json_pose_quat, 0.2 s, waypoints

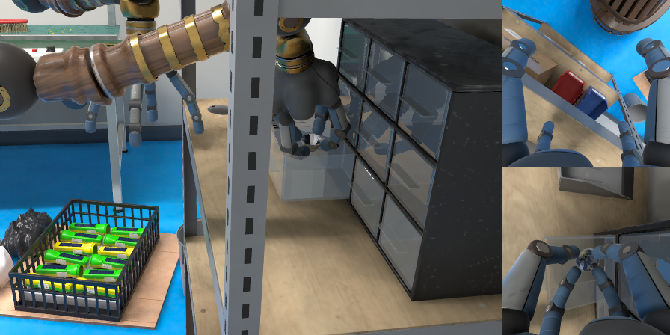R 785 -109 96, 31 37 -88, 74 -67 -2, 38, tips 0 -29 179, 27 0 178, 0 29 179, -27 0 178. L 493 95 47, -1 -16 -99, -99 15 -2, 195, tips 0 110 179, 110 0 179, 0 -110 179, -110 0 179. Camera 509 -995 479, 17 88 -44, 98 -17 4
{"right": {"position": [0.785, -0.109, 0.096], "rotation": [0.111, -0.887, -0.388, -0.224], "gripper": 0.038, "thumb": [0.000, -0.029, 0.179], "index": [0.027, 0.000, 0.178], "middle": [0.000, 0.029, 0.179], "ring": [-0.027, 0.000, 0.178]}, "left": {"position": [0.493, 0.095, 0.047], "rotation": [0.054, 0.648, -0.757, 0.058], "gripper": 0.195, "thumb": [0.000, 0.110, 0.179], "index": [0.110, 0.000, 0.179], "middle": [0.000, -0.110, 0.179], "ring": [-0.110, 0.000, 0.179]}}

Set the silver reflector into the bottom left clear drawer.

{"right": {"position": [0.785, -0.107, 0.090], "rotation": [0.103, -0.891, -0.397, -0.194], "gripper": 0.023, "thumb": [0.000, -0.027, 0.178], "middle": [0.000, 0.027, 0.178]}}
